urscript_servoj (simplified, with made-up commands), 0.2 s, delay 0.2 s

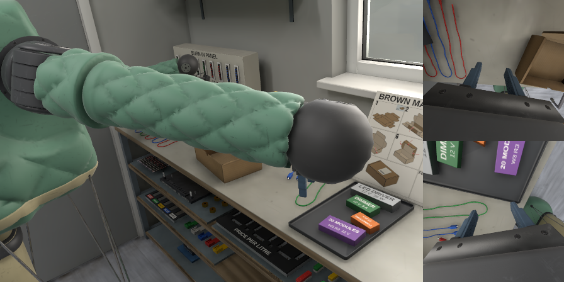R joints 69 70 -93 114 -107 73 -65, 636 -414 100, 0 0 -100, -92 -38 0, 72. L joints 46 45 -52 106 62 -101 35, 740 258 153, 0 0 -100, -22 -98 0, 50. Torso joints 779. Base. Camera -112 -1029 699, 53 75 -41, 77 -62 -13
right: servoj([1.2113, 1.2153, -1.6175, 1.9935, -1.8595, 1.2711, -1.1370])
right: rq_move(88)
left: servoj([0.8038, 0.7827, -0.8998, 1.8526, 1.0796, -1.7656, 0.6177])
left: rq_move(138)
set_torso([0.779])
set_base([0.000, 0.000, 0.0000])

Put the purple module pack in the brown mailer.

right: servoj([1.1829, 1.3428, -1.6050, 1.9184, -1.8081, 1.2123, -1.0259])
left: servoj([0.8035, 0.7845, -0.8991, 1.8534, 1.0804, -1.7657, 0.6173])
set_torso([0.778])
set_base([0.000, 0.000, 0.0002])
